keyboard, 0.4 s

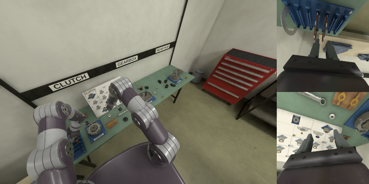R -255 722 508, -31 89 34, -41 20 -89, 69. L -513 755 227, -47 79 -39, 62 -1 -78, 25. Base. Camera 892, 0 72 69, 100 0 0

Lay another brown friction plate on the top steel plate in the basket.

L> d1 f11 s1
